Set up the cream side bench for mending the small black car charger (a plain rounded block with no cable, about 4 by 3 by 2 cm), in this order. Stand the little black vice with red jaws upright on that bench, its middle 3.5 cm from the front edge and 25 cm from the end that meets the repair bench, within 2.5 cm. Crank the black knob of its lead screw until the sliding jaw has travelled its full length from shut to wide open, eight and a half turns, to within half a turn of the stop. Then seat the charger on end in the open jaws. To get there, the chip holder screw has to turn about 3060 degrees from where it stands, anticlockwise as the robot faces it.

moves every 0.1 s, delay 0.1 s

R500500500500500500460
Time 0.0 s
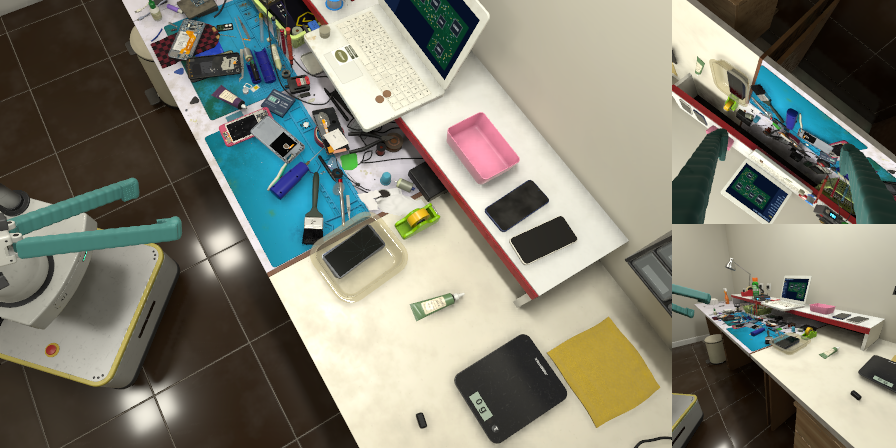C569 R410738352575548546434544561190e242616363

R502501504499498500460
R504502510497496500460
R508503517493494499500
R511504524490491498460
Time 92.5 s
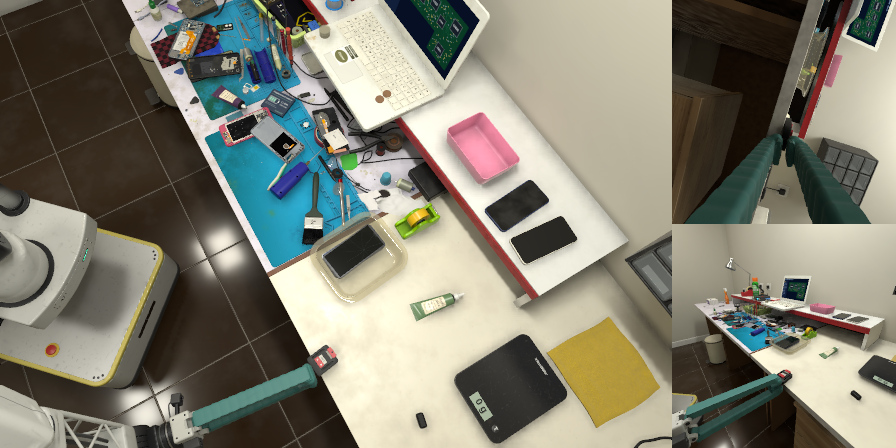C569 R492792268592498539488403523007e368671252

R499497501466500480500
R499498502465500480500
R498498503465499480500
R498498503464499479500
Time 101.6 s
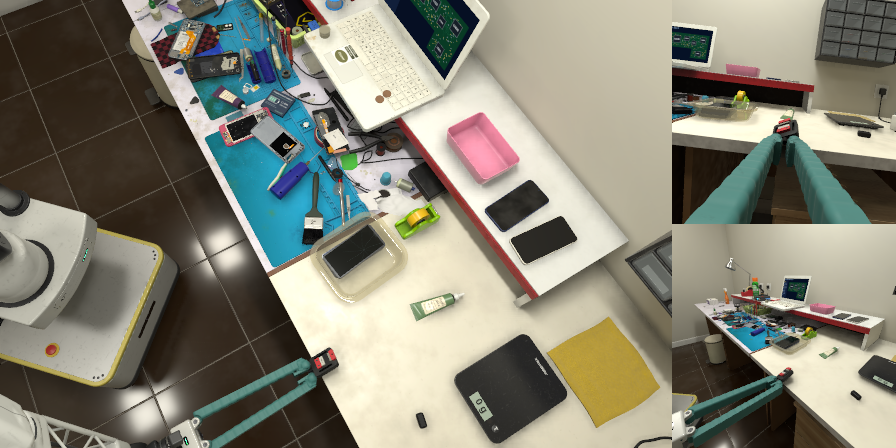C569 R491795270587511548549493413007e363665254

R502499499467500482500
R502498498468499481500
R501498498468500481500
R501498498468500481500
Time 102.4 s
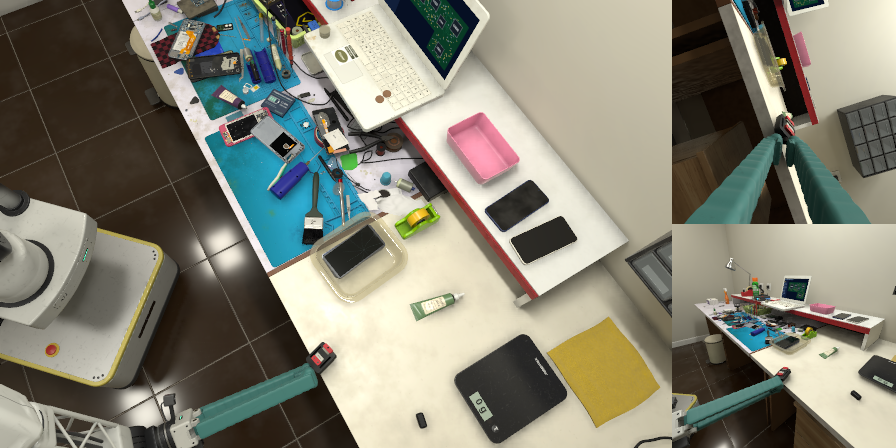C569 R492794268592505539518407469007e365666255

R500497499468500481500
R500496500468500481500
R500496501467500480500
R499497501467499480500
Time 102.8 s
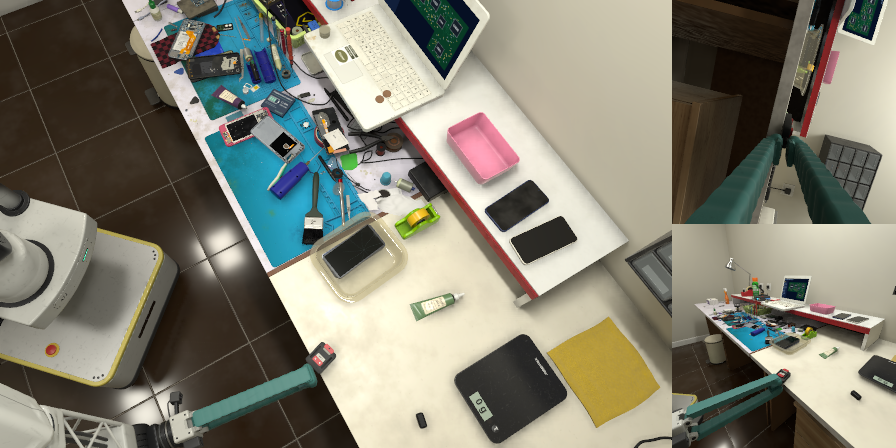C569 R492792268592498538491402518007e368670253

R499498501466499480500
R499497501466500480500
R499498502466500480500
R498499502464500480500
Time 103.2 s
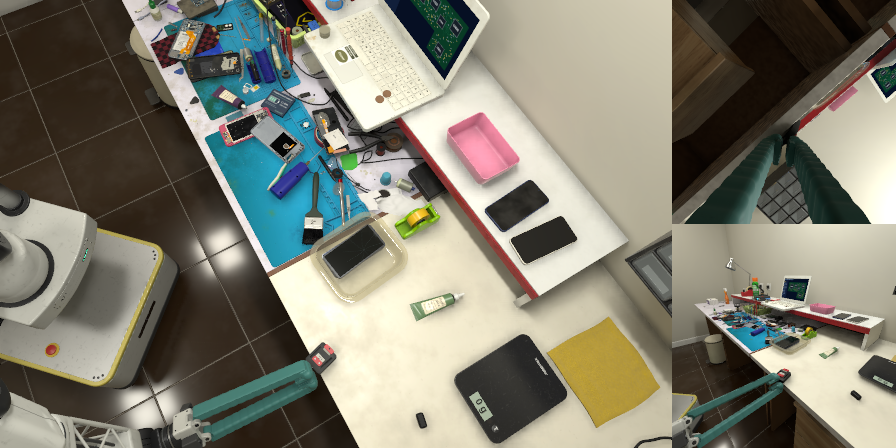C569 R491791269591491541465429562007e371675249

R498499502463500479500
R498499503465500480500
R499500503470499482500
R499500502477499487500
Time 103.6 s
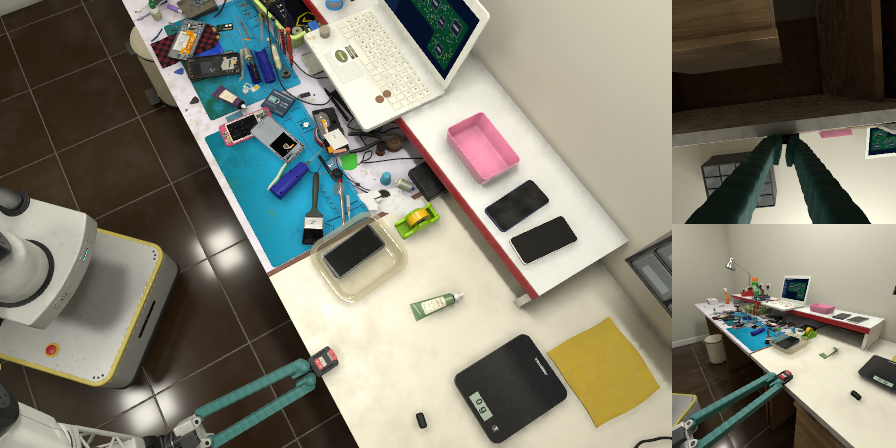C569 R491791270588488547452483586007e372679246

R499501501488500493500
R500501501
hold
R500501500
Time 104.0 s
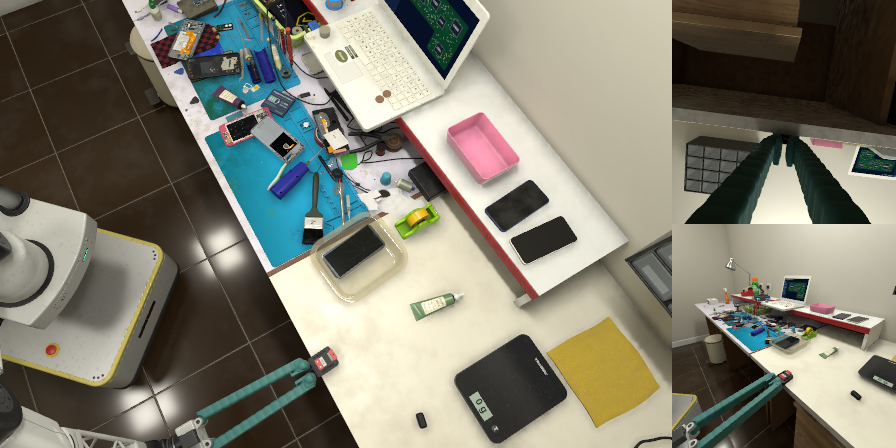C569 R490791270586487549451501587007e373681245

hold
hold
R500501500500500501511
hold
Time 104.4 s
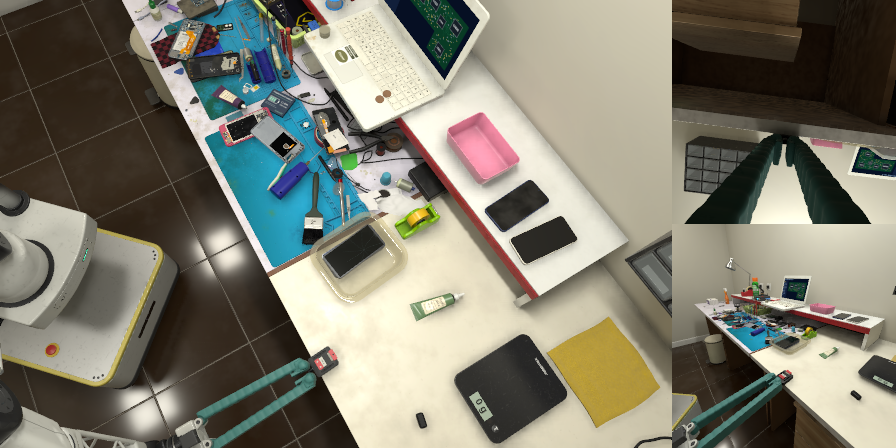C569 R490791270586487549451501587007e373681244

hold
hold
hold
hold
hold
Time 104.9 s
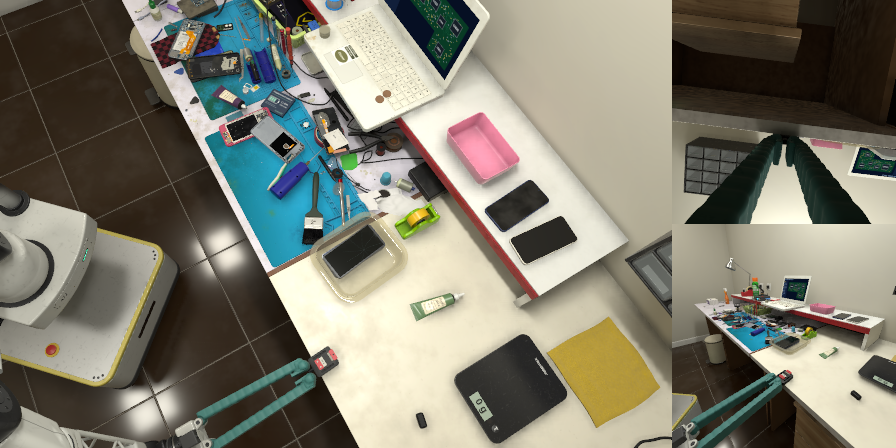C569 R490791270586488549451501587007e372681245

hold
hold
hold
R500499500503500501500
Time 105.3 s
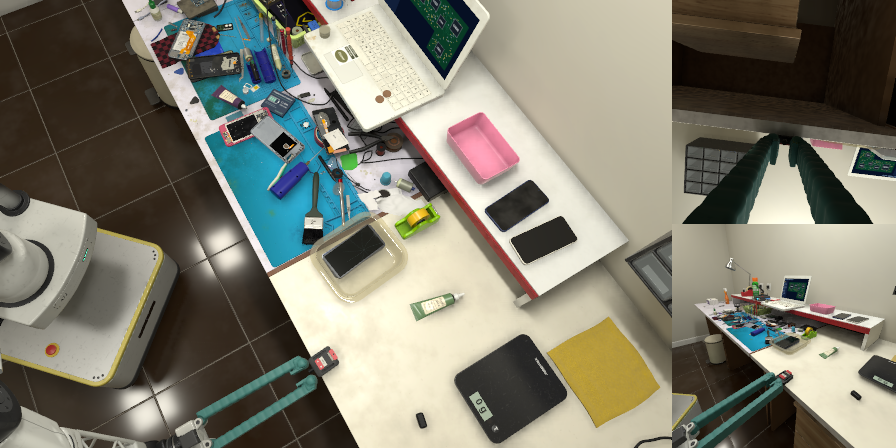C569 R490791270586488549451500587018e372681245

R499500498512500507500
R499501497522500513500
R499500497530499517500
R501501497534499520500
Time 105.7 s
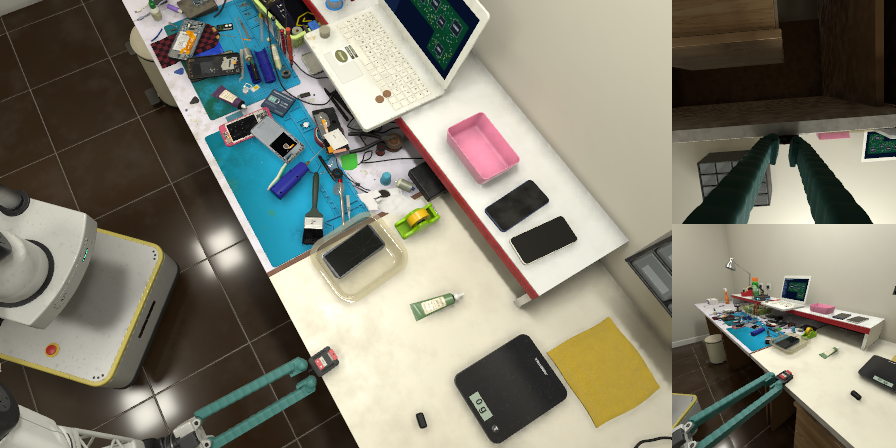C569 R490791269588488547452474584018e372680245

R501501497535500521500
R501502498535500520500
R501503498534500520500
R501502499534500520500
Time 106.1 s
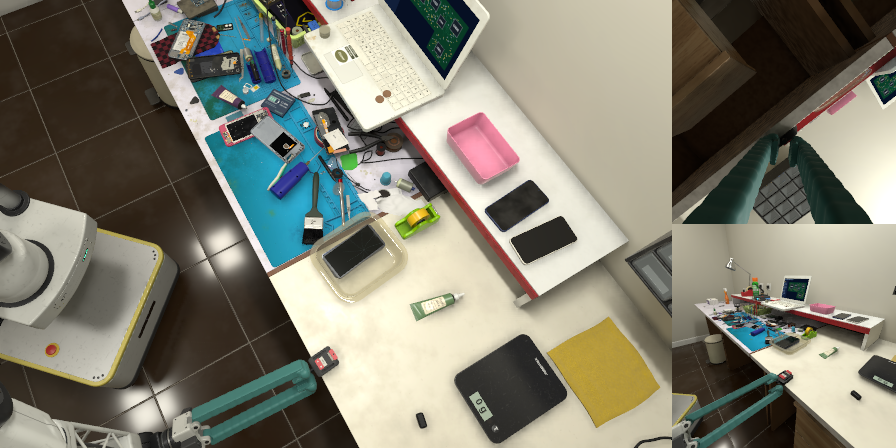C569 R490793268590492542467423555018e371677247

R501501499533500521500
R501504499533499521500
R500503500532499520500
R500503500532500520500
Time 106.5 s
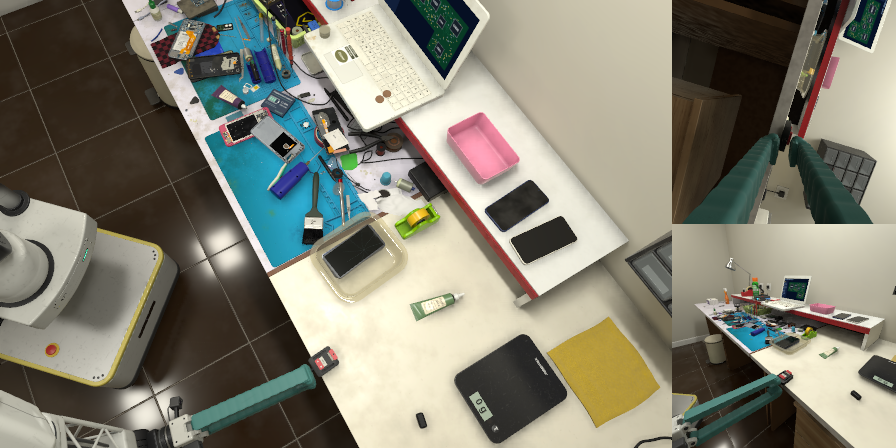C569 R491794267591498541494401509018e368672250

R500502500532500520500
R499503501532500520500
R499503501531499520500
R499502501531499520500
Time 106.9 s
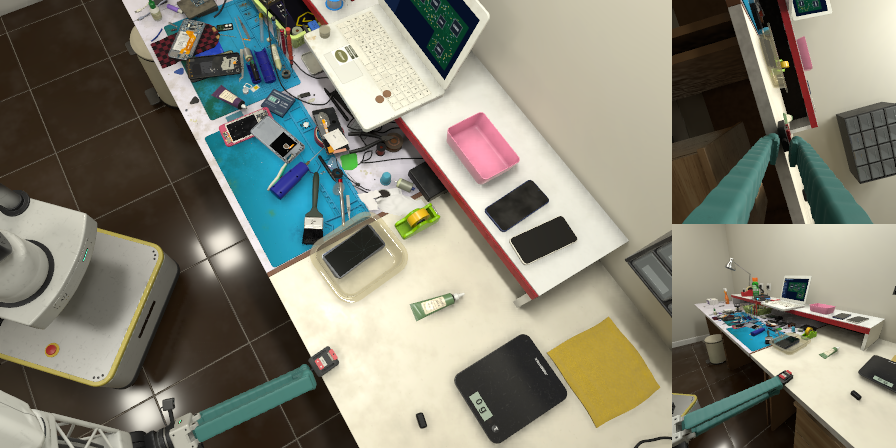C569 R491795268591505542523411461018e365668253

R499502502531500520500
R499502503531500520500
R499502503532499520500
R499501501532499520500
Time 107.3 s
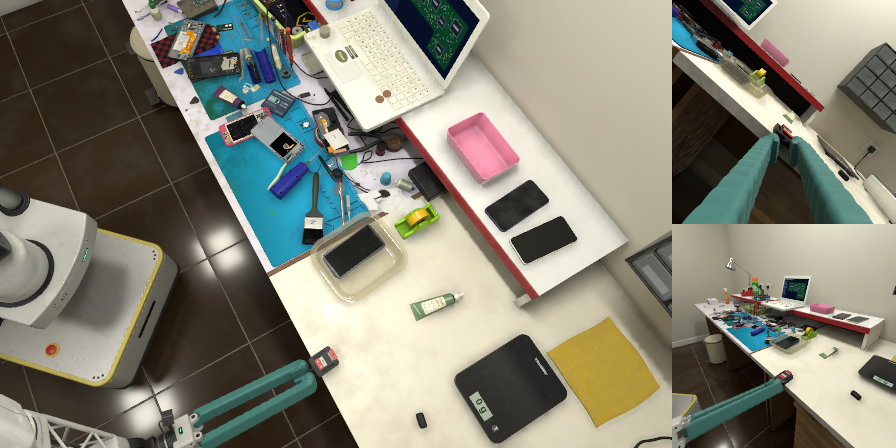C569 R490796269588510546544448427018e363666254

R498501502531500520500
R498500503531500520500
R498500503532499520500
R498500502532499520500
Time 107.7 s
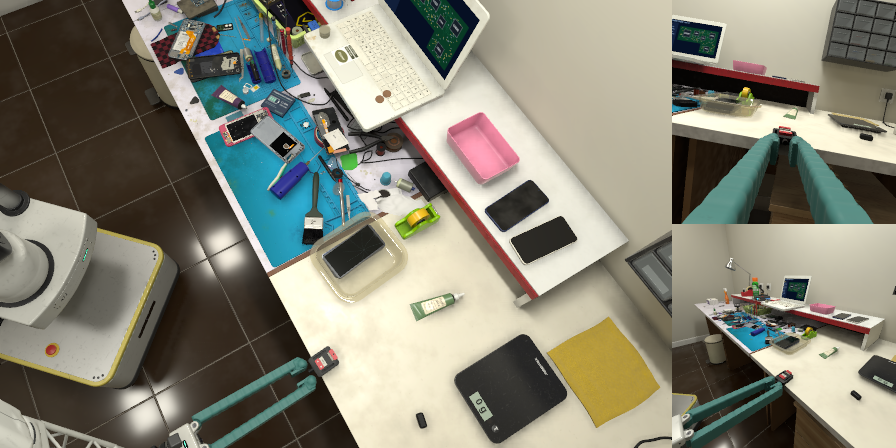C569 R490796270584512552553502415018e362666253

R499499502531500520500
R499498503532500520500
R499498502533500520500
R498498502533499520500
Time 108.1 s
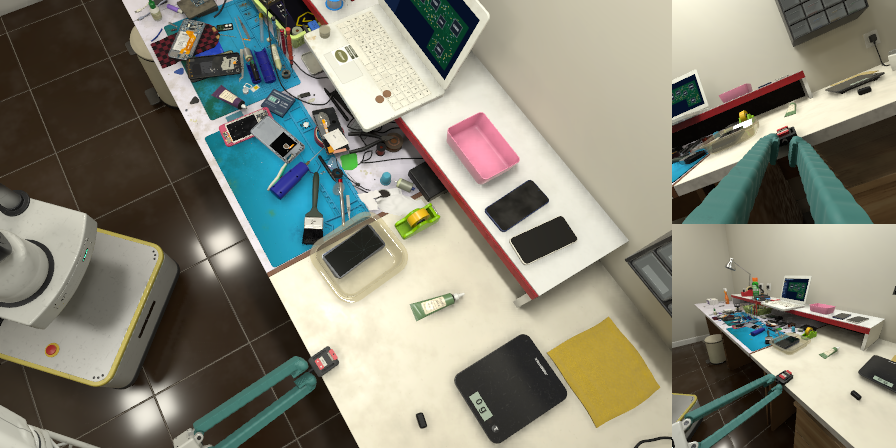C569 R489796271581511558544555429018e364669250

R498497502533499520500
R499497501533499521500
R499497501534500521500
R500497501535500521500
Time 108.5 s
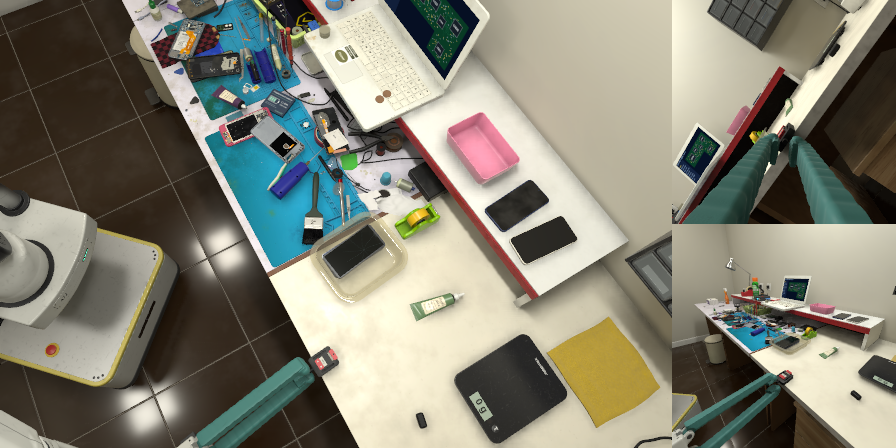C569 R488794271577505563520592467018e366673247

R500497501535499522500
R500497500535499522500
R501495500536500522500
R501497500536500523500
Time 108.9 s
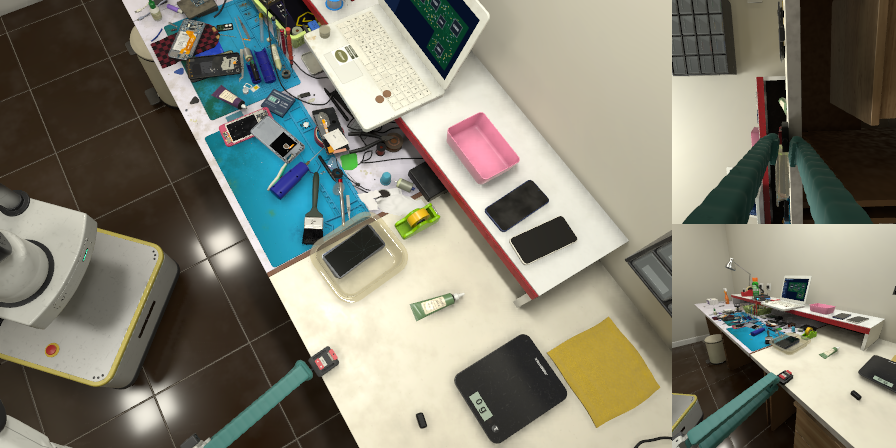C569 R488793271577498564487597519018e369678244

R501497500532499520500
R502497499526499516500
R503499501516500510500
R504499502506500504500
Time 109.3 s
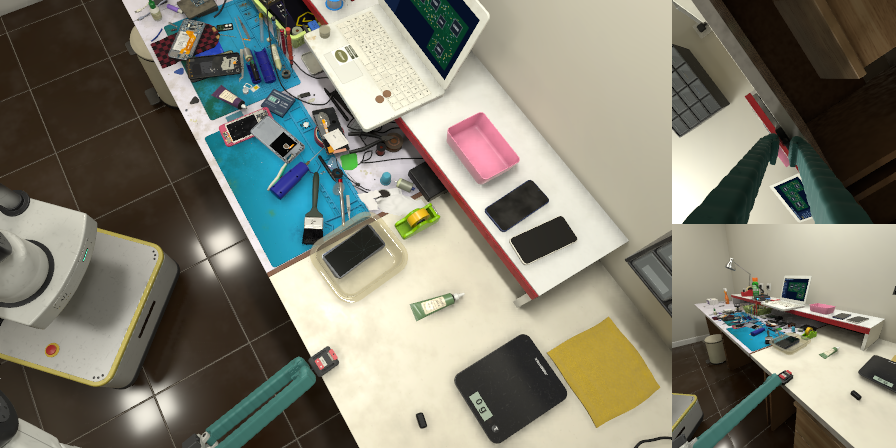C569 R489792271578492562462573557018e371682242

R504500502
R503500502
R502500501
hold
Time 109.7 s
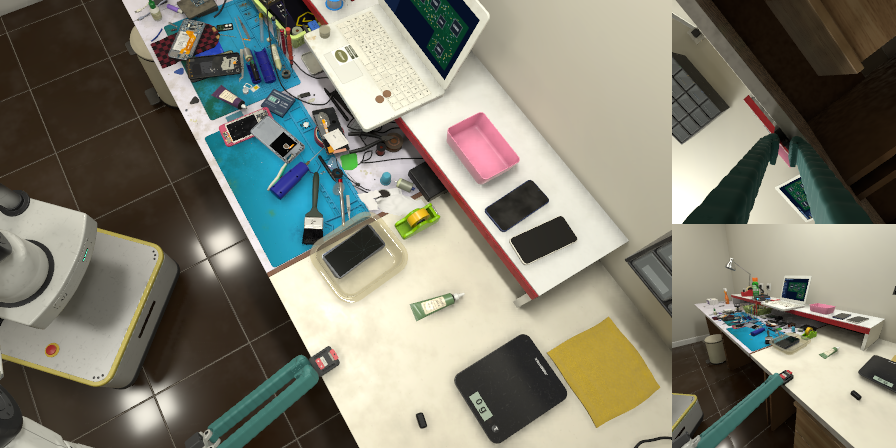C569 R491792272578492562461571558018e372683243

hold
hold
R500500500500500500482
hold
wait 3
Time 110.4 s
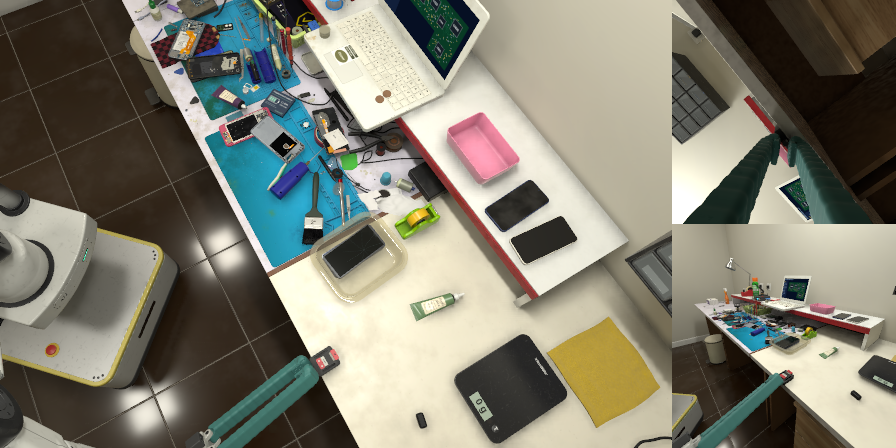C569 R491792272578492562461571558011e372683243

hold
hold
hold
R500499501497500498500
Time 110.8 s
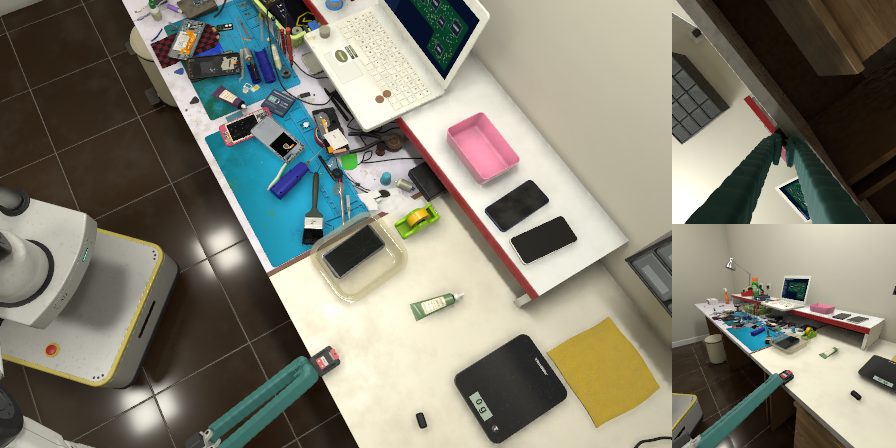C569 R491792272578492562461571558007e373683243

R499499501488500491500
R499500501478500485500
R499501501470500480500
R499502501465500477500
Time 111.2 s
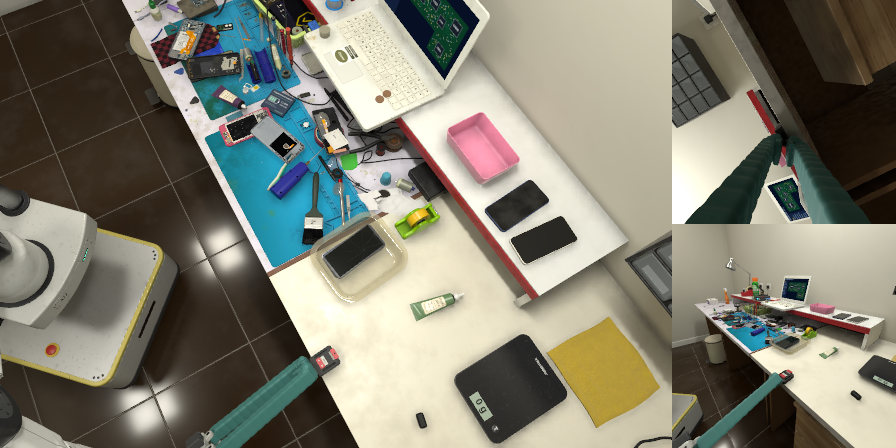C569 R491792272577493563471584545007e372682243

R499502501464500477500
R499503500464500477500
R500503500464500476500
R500503499465501476500
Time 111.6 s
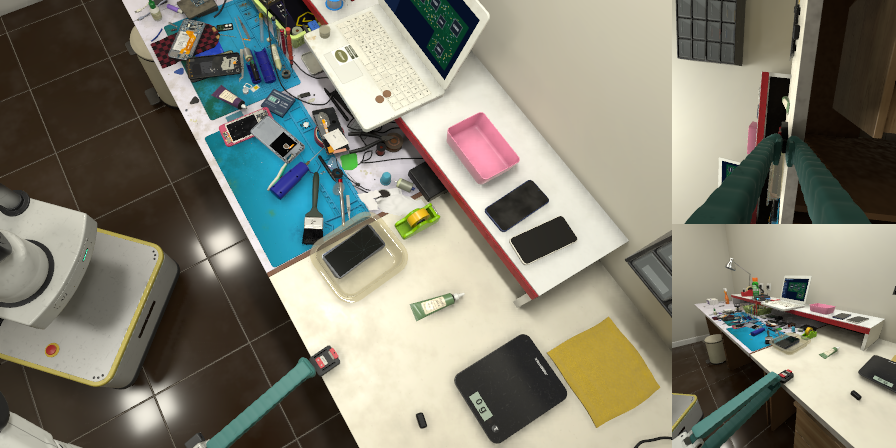C569 R490793273576501565504600494007e369677245

R500503499466501477500
R500503498466500478500
R501502498466500479500
R501501498467500479500
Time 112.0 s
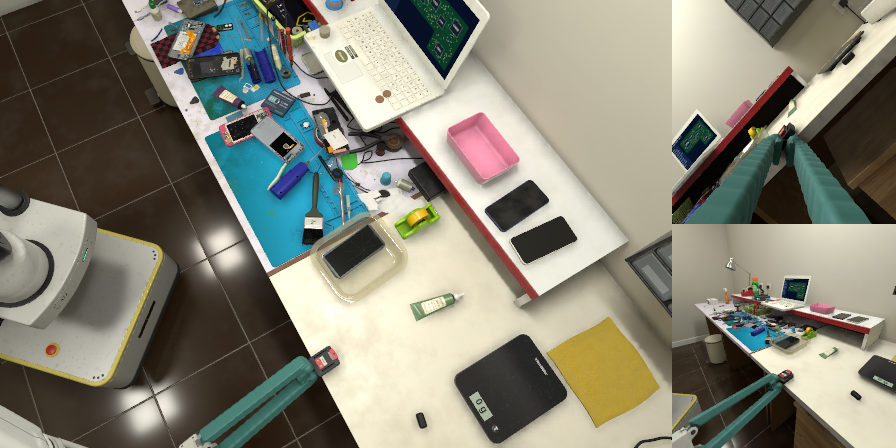C569 R490795272578507563536577447007e367673248

R501501498468500479500
R501502498469500479500
R502502497469500480500
R502502497468501480500
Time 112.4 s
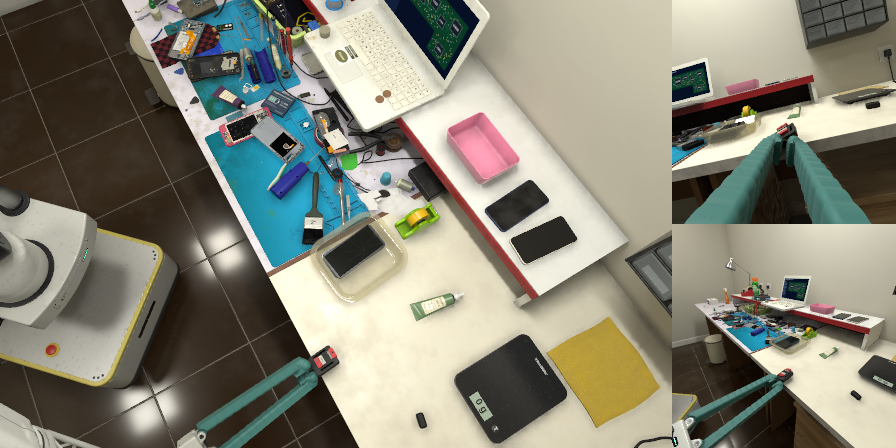C569 R491795271581511558553529421007e364669251

R502501498468501479500
R502501498468500479500
R502500498469500480500
R501498498469500480500
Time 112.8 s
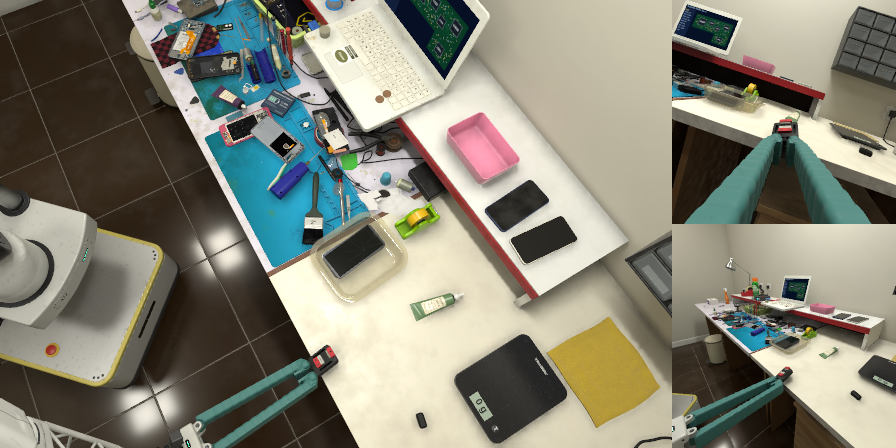C569 R491795270584512552553472420007e364667253

R501498498469500479500
R501498498470500479500
R501498499470500479500
R501497499469500479500
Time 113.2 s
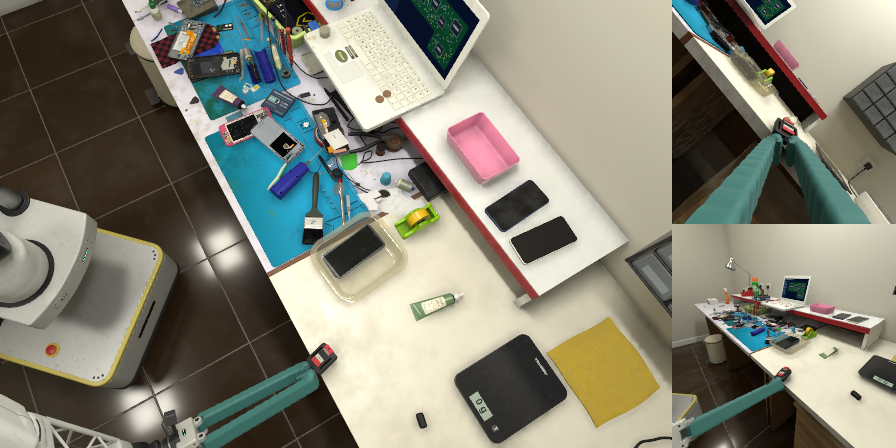C569 R492795269588509547537426444007e364667253

R500497499469500479500
R500497499469500479500
R500496499469500478500
R500496500469499478500
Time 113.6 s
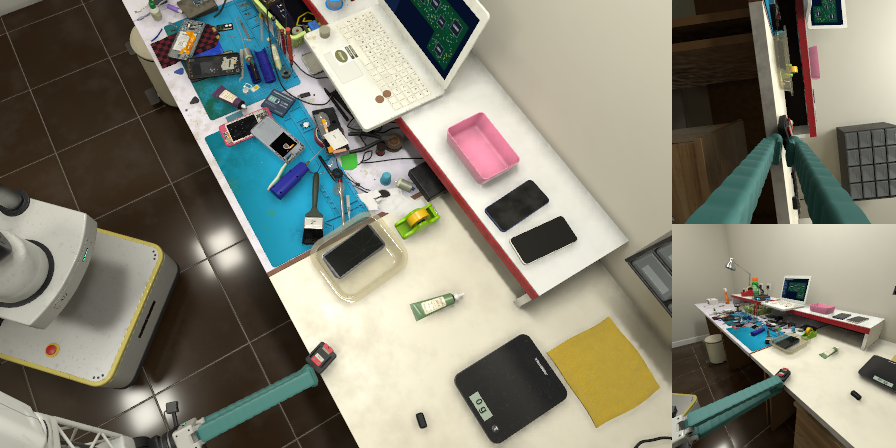C569 R492794268589503545510401486007e366669252

R499497501469499478500
R499497501469500478500
R499497501468500478500
R499498501467500478500
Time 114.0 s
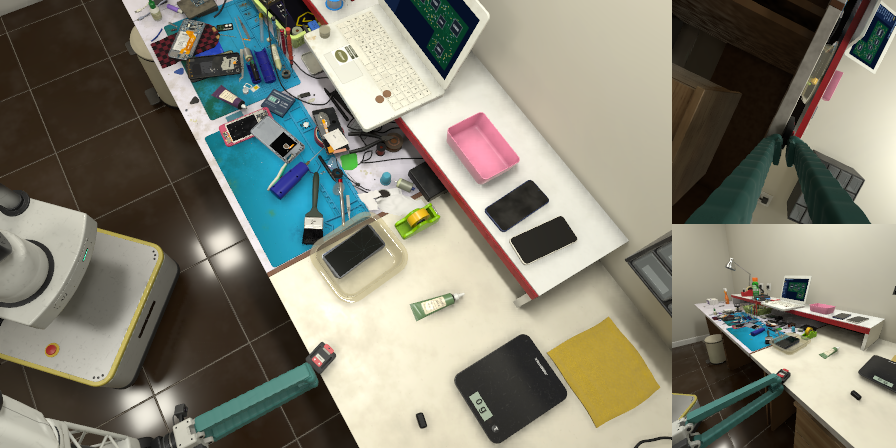C569 R492792268589495545478408533007e369675249

R499498501467500478500
R499498502466500477500
R498499502465500477500
R498500502467500478500
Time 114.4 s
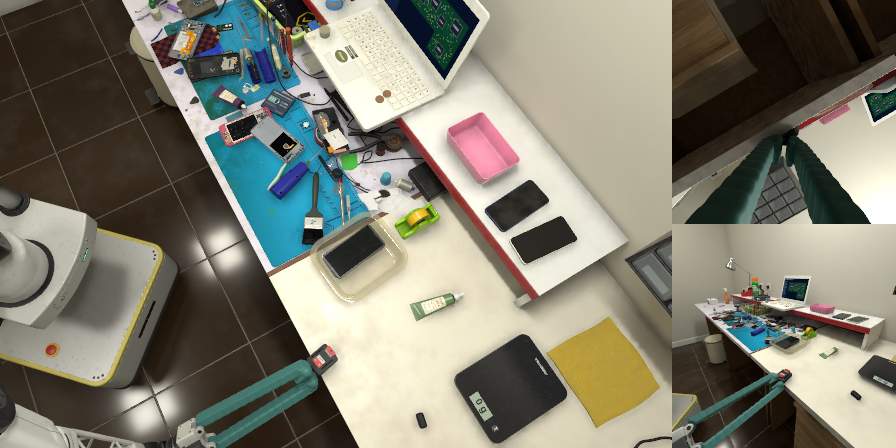C569 R491791269586490549453447571007e371679245

R498500502471500480500
R499500502477500484500
R499501501487500491500
hold
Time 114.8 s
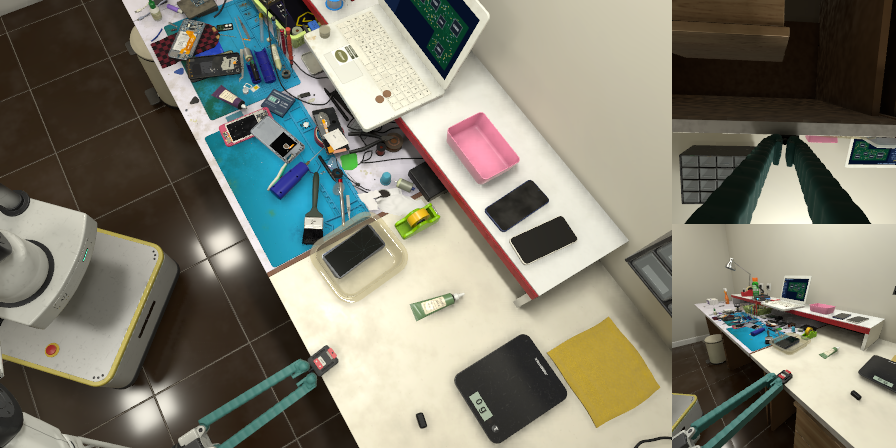C569 R491791270583488554445496583007e373683243

hold
R500500500500500501511
hold
hold
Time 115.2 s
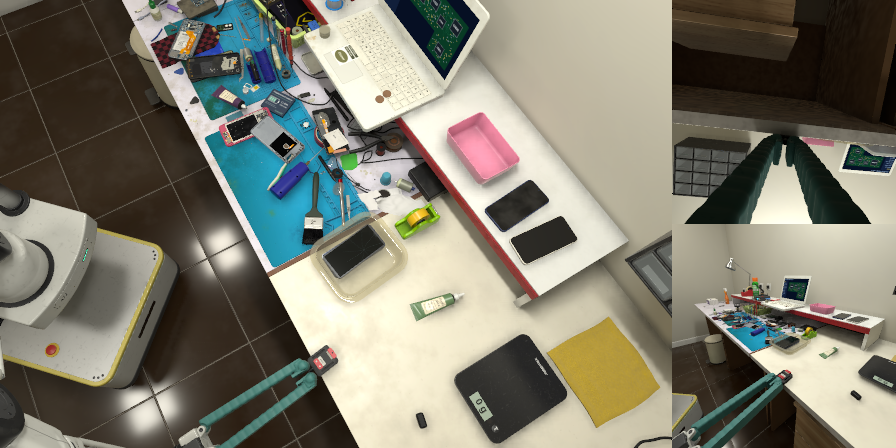C569 R490791270583488555445501583007e373683243

hold
hold
R500500500
hold
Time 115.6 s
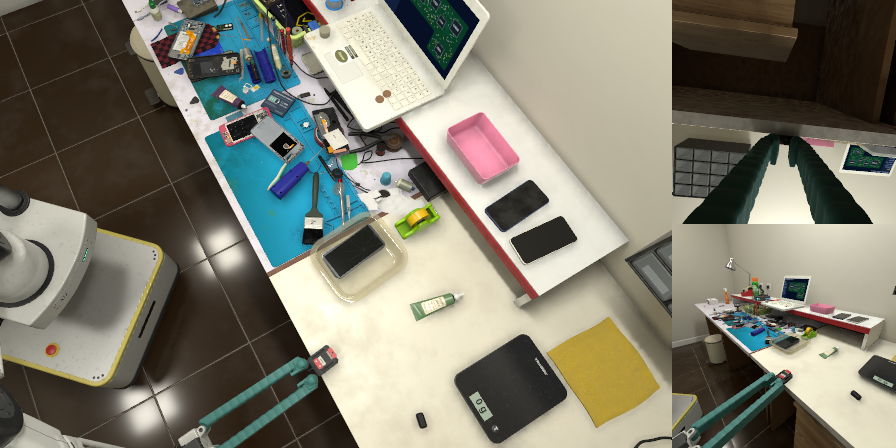C569 R490791270583488555445500583018e373683243

R500500499506500504500
R499500497516500510500
R499500496524500516500
R500501497530500520500
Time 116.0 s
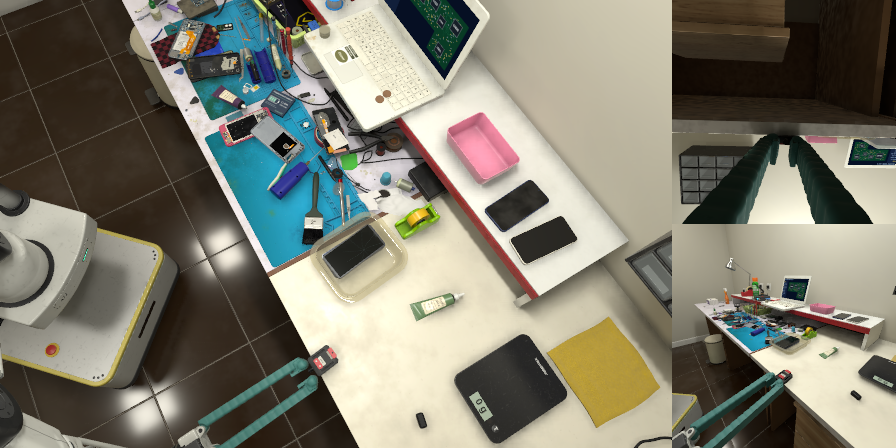C569 R490791269584488554445487583018e372682243

R501501498534500523500
R501501498534499523500
R501501498533499522500
R501503498533500523500
